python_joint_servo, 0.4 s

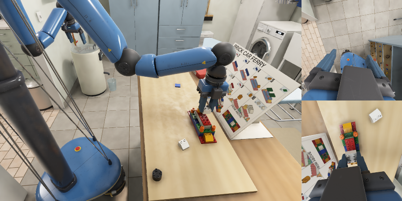R joints 64 28 79 0 -107 75, 311 -679 117, 0 0 -100, -66 75 0, 30. L joints 15 -3 129 0 -114 5, 413 304 159, 21 5 -98, 34 -94 2, 94. Torso joints 781. Base. Camera -226 -781 531, 65 45 -61, 59 -81 2
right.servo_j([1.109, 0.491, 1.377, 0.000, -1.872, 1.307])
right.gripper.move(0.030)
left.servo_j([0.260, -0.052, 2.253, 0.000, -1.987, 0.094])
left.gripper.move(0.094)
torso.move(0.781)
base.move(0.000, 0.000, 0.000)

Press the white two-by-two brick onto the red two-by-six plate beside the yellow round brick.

right.servo_j([1.104, 0.479, 1.344, 0.000, -1.826, 1.312])
right.gripper.move(0.000)
left.servo_j([0.261, -0.051, 2.252, 0.000, -1.987, 0.094])
